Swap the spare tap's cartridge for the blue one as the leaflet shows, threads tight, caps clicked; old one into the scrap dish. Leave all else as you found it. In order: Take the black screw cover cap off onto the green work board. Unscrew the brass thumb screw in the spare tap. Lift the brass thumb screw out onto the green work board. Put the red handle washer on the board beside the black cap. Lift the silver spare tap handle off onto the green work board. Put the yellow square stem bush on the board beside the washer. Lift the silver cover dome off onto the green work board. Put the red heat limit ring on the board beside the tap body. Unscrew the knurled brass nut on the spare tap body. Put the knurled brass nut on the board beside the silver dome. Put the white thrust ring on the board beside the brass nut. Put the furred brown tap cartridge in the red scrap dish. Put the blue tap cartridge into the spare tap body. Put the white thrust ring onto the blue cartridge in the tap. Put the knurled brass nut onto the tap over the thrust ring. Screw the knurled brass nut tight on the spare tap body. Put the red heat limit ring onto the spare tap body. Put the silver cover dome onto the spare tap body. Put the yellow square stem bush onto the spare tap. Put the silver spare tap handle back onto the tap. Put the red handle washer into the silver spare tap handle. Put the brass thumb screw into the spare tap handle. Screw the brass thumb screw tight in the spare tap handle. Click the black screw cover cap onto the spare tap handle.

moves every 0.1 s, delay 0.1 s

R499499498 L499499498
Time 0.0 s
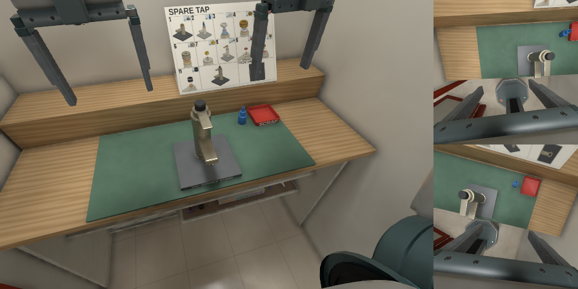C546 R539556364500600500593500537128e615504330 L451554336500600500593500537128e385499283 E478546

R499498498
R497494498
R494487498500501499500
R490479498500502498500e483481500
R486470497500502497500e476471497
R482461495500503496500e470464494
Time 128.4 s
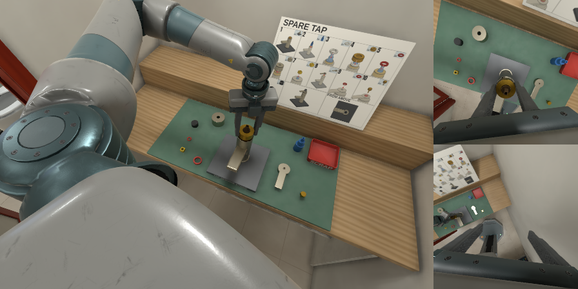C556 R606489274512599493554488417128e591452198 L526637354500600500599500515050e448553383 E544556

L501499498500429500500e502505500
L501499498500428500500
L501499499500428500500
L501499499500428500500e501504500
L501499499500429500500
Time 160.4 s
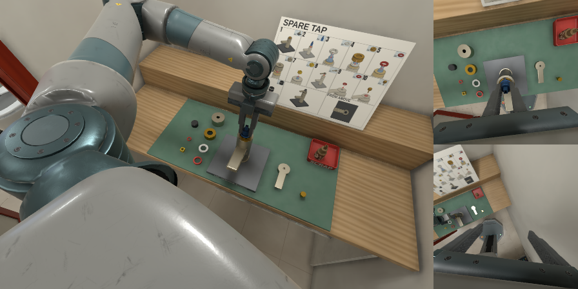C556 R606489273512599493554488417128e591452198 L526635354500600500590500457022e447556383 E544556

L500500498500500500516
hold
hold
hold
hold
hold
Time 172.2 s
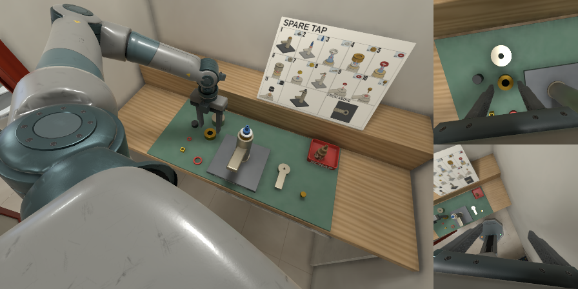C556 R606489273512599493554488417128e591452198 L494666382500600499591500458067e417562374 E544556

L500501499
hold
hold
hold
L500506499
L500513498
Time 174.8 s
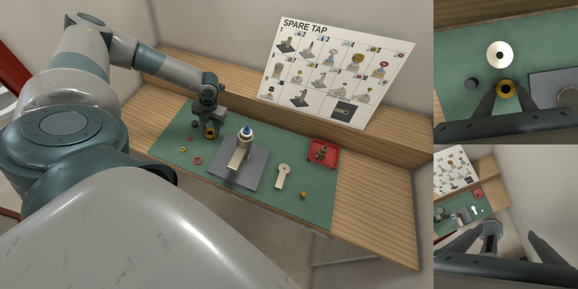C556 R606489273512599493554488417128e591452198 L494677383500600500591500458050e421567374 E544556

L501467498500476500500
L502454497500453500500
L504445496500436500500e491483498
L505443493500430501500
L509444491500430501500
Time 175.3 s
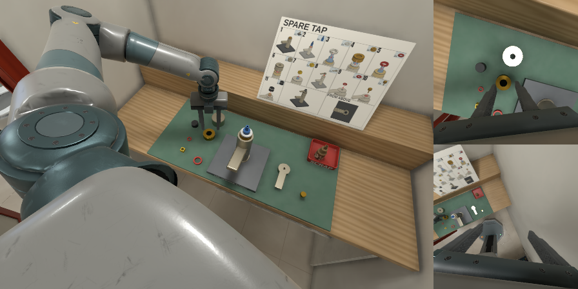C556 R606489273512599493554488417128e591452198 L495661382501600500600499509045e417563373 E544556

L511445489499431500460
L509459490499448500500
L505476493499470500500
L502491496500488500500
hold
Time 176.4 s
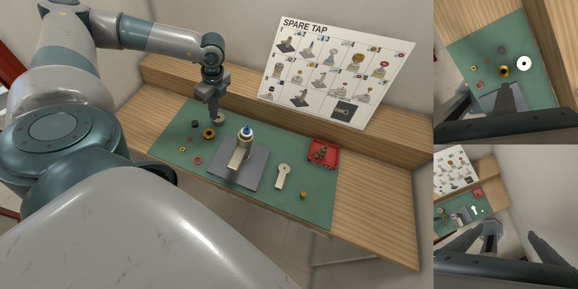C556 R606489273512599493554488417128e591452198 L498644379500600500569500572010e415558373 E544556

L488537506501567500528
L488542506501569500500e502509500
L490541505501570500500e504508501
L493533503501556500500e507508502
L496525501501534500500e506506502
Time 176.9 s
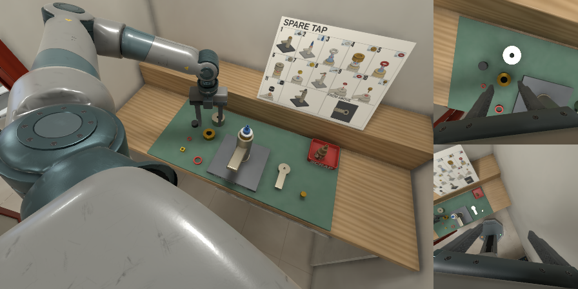C556 R606489274512599493554488417128e591452198 L494659381500600500599500487067e415561372 E544556

L498516499500515500500
L499508499
hold
hold
hold
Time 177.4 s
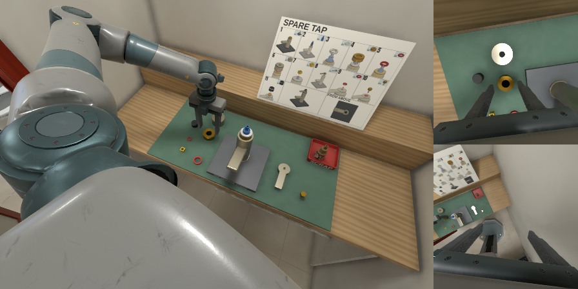C556 R606489273512599493554488417128e591452198 L493667382500600500591500458067e416563373 E544556

hold
L500500499
L500506499
L499513499
L500520498
L500523498
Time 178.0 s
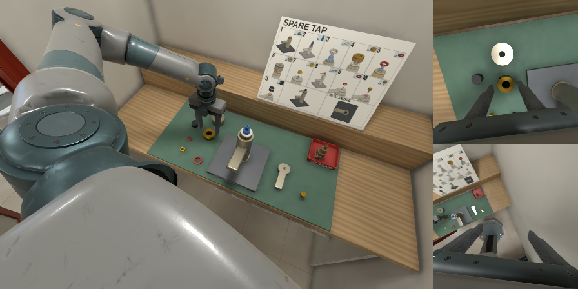C556 R606489273512599493554488417128e591452198 L493670382500600500591500458067e417564373 E544556

L500521498
L500515499501500500500
L499509499
L500503499
hold
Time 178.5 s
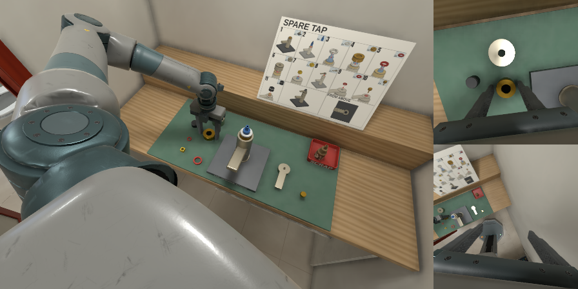C556 R606489273512599493554488417128e591452198 L493677382500600500591500458067e419567374 E544556

L500499499500500500460
L500499499500500500460
L500499499500500500460
L500499498500500500490
L500499498500500500490
L500499498500500500490
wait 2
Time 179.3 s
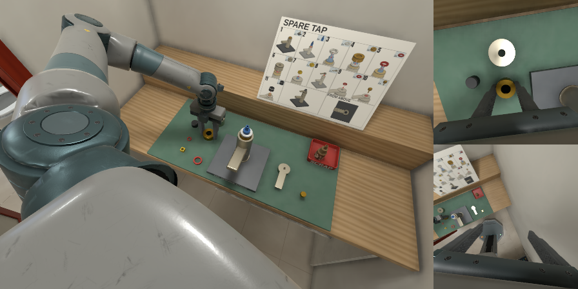C556 R606489273512599493554488417128e591452198 L493677382500600500591500458050e419567374 E544556

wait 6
L499499499
hold
hold
L499491499
L500482498500496500500
L501466498500476500500
L502454497500453500500
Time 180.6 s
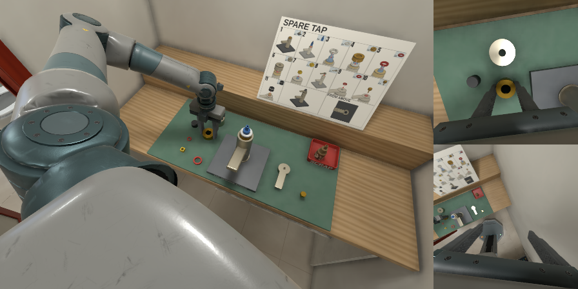C556 R606489273512599493554488417128e591452198 L493675382500600500591500459050e418566373 E544556

L504445495500436500500
L506443493500430500500e491484498
L509443491500430500500e496485500
L511445489499431500500e502486502
L514447487499432500500e506487504
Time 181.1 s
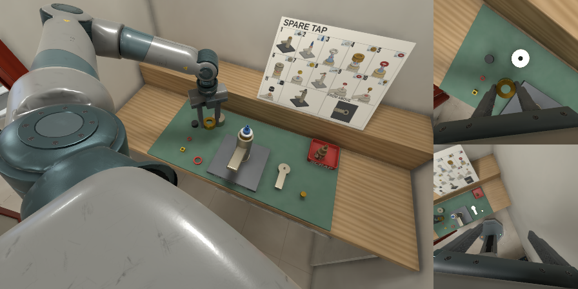C556 R606489273512599493554488417128e591452198 L495652380500600501588499548050e414559372 E544556

L516449485499433500500
L519452483500435500500
L521454481500436500500
L522457478500437501500
L524460477500438500500
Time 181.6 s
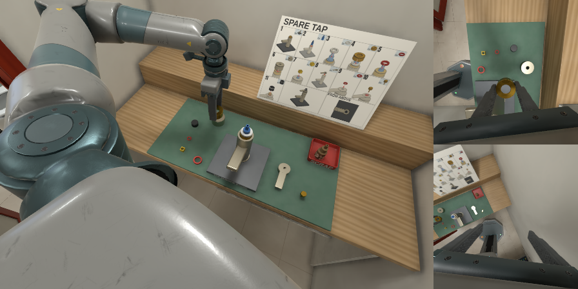C556 R606488273512599493554488417128e591452198 L501633375500600500521499598050e417555374 E544556

L526463476500439500500
L528467476500440500500e533489513
Re502498502 L530471474499441500500
L531475473500441500500
L531484472500441500500
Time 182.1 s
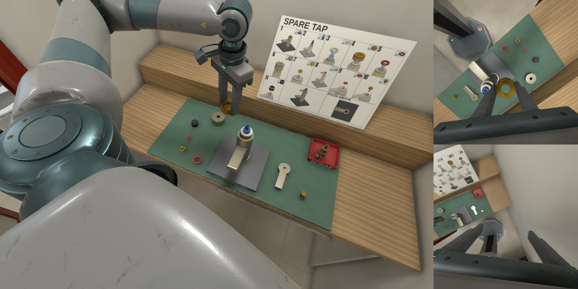C556 R606488273512599493554488417128e591451198 L514617365500600500431500573050e432550380 E544556

L531495471500441500500
L528505474500439500500
L521515480500437500500
L514521487500434500500
L507521493500431499500
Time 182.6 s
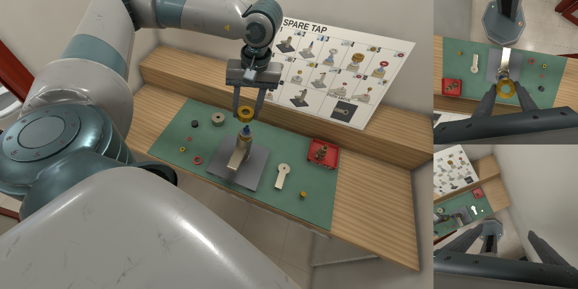C556 R606489273512599493554488417128e590452198 L524617355500600500400500503050e444552383 E544556

L503517496500434499500
L500510498500454499500
L499504498500476500500
hold
hold
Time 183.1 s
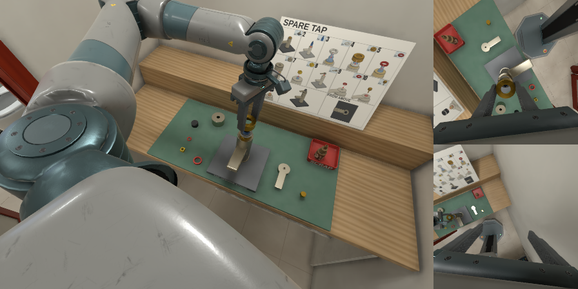C556 R606489273512599493554488417128e591452198 L526624354500600500427500432050e446557383 E544556

hold
L500500499500499500500
L501506498500497500500e503502500
L501514498500494500500e504503500
L501520498500494500500e502508500
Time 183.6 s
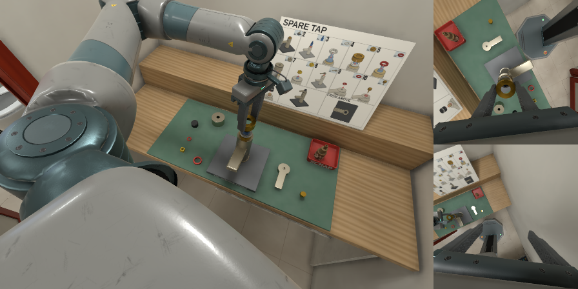C556 R606489273512599493554488417128e590452198 L526625354500600500429500430050e446557383 E544556

L500522499500494500500
L500519499
L500514499
L500508498
hold
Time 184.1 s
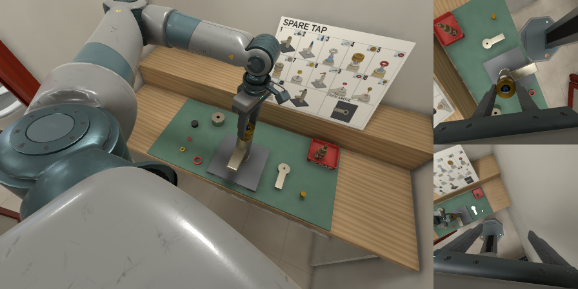C556 R606489273512599493554488417128e590452198 L526633354500600500434500425050e447560382 E544556

hold
hold
L500502499
L500504499
L500505499
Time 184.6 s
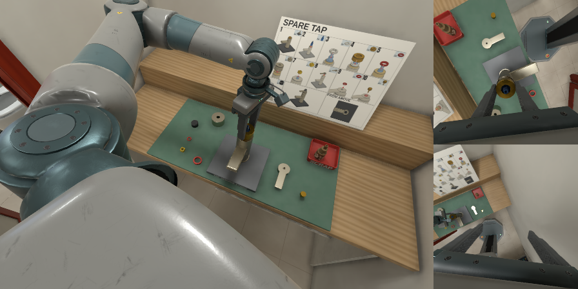C556 R606489273512599493554488417128e590452198 L526635354500600500434500425050e447561382 E544556

L500504499
L500503498
L500501498
hold
hold
L500500498501523500500
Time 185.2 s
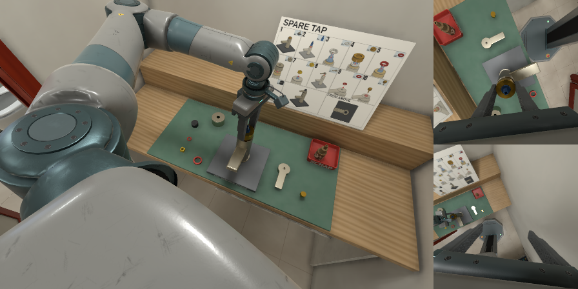C556 R606489273512599493554488417128e591452198 L526636354500600500434500425050e447562382 E544556

L500500498501547500500e502496501
L500501498501565500500
L500501499500571500500
L500501499500573500500e502494501
L500501499500573500500
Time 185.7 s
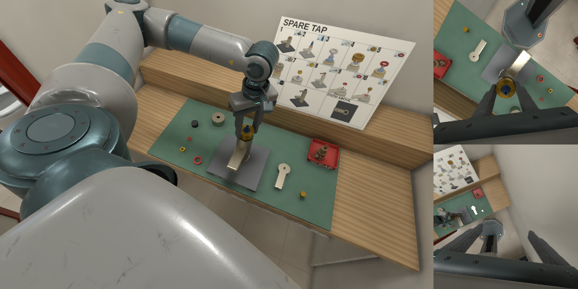C556 R606489274512599493554488417128e591452198 L526636354500600500403500476050e447561383 E544556

L500501499500574500500
L501501499500574500500
L501501499500574500500e502495501
L501500498500573500500
L501501498500573500500
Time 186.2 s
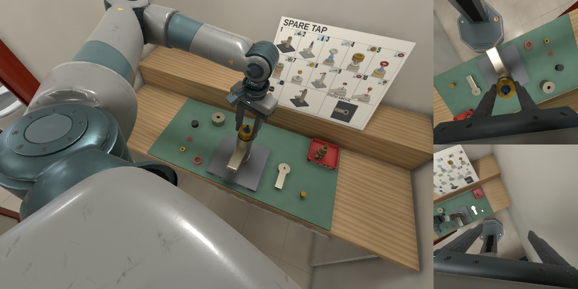C556 R606489274512599493554488417128e591452198 L526636354500600500431500573050e448559383 E544556

L501500498500574500500e501495501
L501500498500574500500
L501500498500574500500
L501500498500573500500e504495500
L501500498500574500500
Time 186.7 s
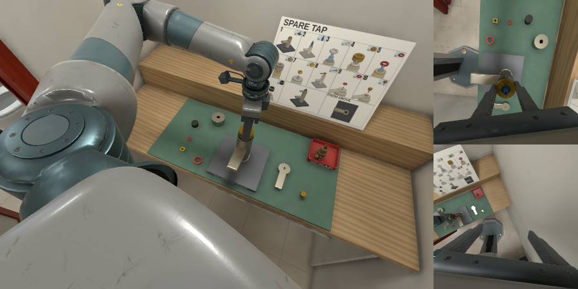C556 R606489274512599493554488417128e591452198 L526636354500600501529500596050e448556383 E544556

L501500497500574500500
L501500497500574500500e502494501
L501500497500573500500
L501500497500573500500
L501500497500574500500
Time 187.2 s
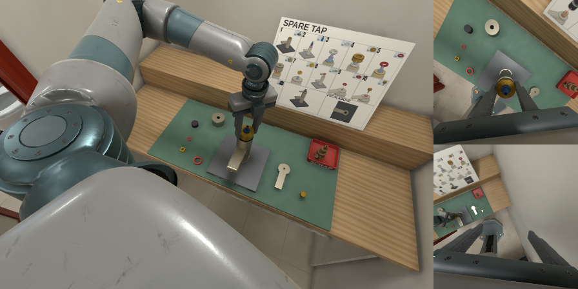C556 R606489273512599493554488417128e591452198 L526636354500600500597500522050e448554383 E544556

L501500497500574500500e503494501
Re501500503 L500500497500574500500
L500500497500574500500
L500500497500574500500
L500500497500573500500
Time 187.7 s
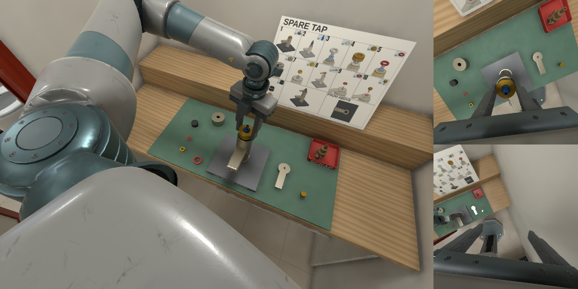C556 R606488273512599493554488417128e590452198 L526636354500600500567500426050e448551383 E544556

L500500497500573500500
L500500498500557500500
L500500498500534500500
hold
hold
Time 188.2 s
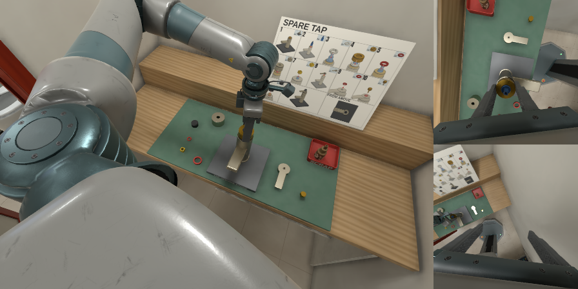C556 R606489273512599493554488417128e590452198 L526637354500600500485500401050e449551383 E544556

hold
hold
L500501498501501500514
hold
L500500498500500500500
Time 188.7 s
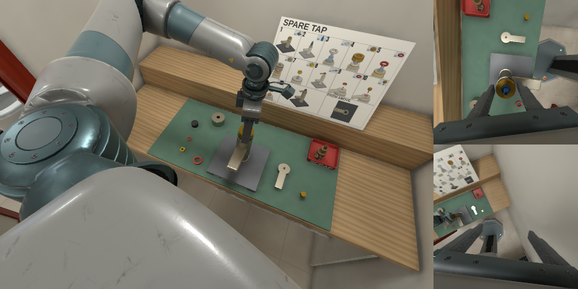C556 R606489273512599493554488417128e591452198 L526637354500600500481500402064e449551383 E544556

hold
L499499499500493500500
L499499499500472500500e502499500
L499499499500450500500
L500499498500435500500
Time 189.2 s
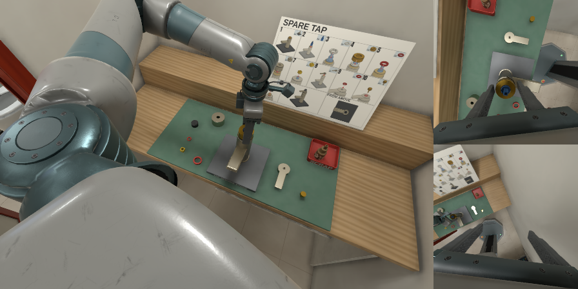C556 R606489273512599493554488417128e590452198 L526637354500600500498500400064e449551383 E544556

L500499499500429500500e500505500
L500499499500427500500
L500498499500427500500
L500498498500427500500e500505500
L500499498500427500500
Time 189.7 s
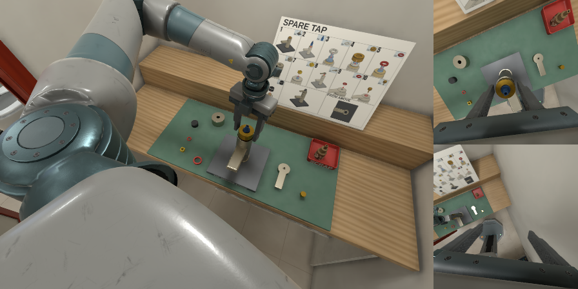C556 R606489273512599493554488417128e590452198 L526637354500600500584500446064e448553383 E544556

L500499498500427500500e501504500
L499499499500427500500
L499499499500427500500
L499499499500427500500e499503500
L500499498500427500500
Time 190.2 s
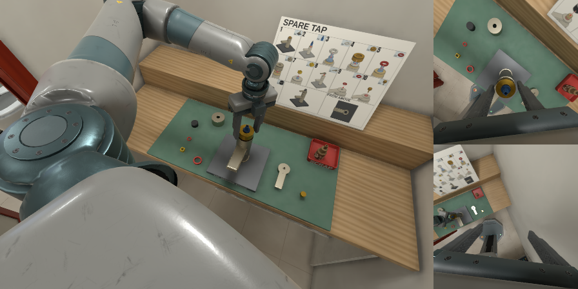C556 R606489273512599493554488417128e590452198 L526637354500600500588500547064e448555383 E544556

L500499498500426500500
L500499498500426500500
L500499499501427500500e500505500
L500499499501427500500
L500499499501427500500
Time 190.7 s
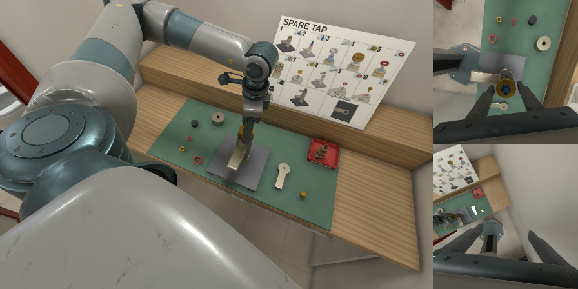C556 R606488273512599493554488417128e590452198 L526636354500600500502500600064e447557383 E544556

L500499499500427500500e499504500
L500498499500427500500
L500499499500427500500
L500499498500427500500e499504500
L499499499501432500500
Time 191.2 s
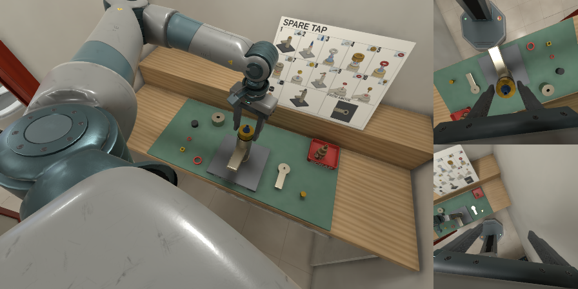C556 R606489273512599493554488417128e590452198 L526636354500600500414500551064e447559383 E544556

L499499499501452500500
L500499499501475500460
L500499498500491500460
L500499498500498500460
L499499498500500500490
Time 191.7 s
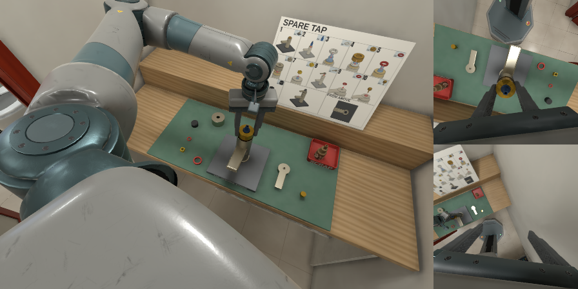C556 R606489273512599493554488417128e590452198 L526637354500600500400500501051e447560382 E544556

L499499498500506500490
L499499498500526500490
L500499498500549500500
L500499498500565500500e502494501
L499499498500572500500
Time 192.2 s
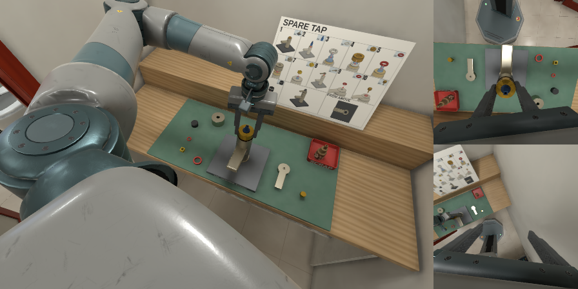C556 R606489273512599493554488417128e590452198 L526637354500600500406500533051e447560382 E544556

L499499498500573500500
L499499498500573500500
L499499498500573500500e502493501
L499499498500574500500
L499499498500574500500
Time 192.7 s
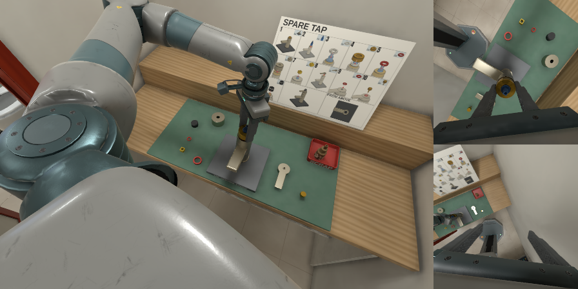C556 R606489273512599493554488417128e590452198 L526637354500600500482500598051e447558383 E544556

L499499498500574500500
L499499498500573500500e502493501
Re502499503 L499499498501573500500
L499499498501574500500
L499499498500574500500
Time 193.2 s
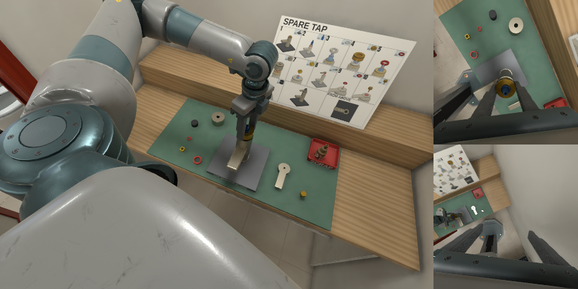C556 R606489273512599493554488417128e590452198 L526637354500600500584500555051e448554383 E544556

L499499498500574500500
L499499499500574500500
L499499499500574500500
L499499499500573500500e504496500
L500499498500573500500
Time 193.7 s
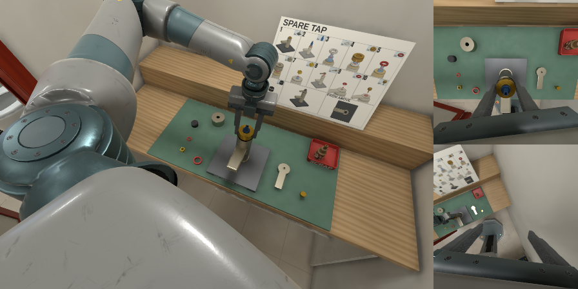C556 R606489273512599493554488417128e590452198 L526637354500600500593500462051e448554383 E544556

L500499498500573500500e503493501
L500499498500574500500
L500499498500574500500
L500499498500570500500e501495501
L499499498500550500500
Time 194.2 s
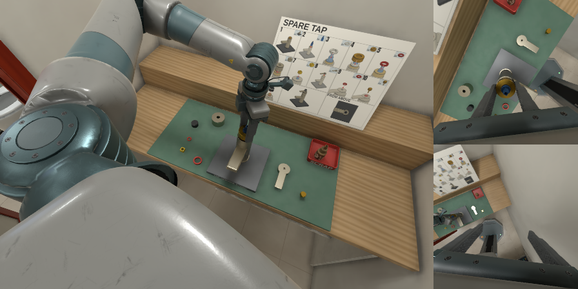C556 R606489273512599493554488417128e590452198 L526637354500600500513500401051e449552383 E544556

L499499498500527500500
L500499498500510500500
hold
hold
hold
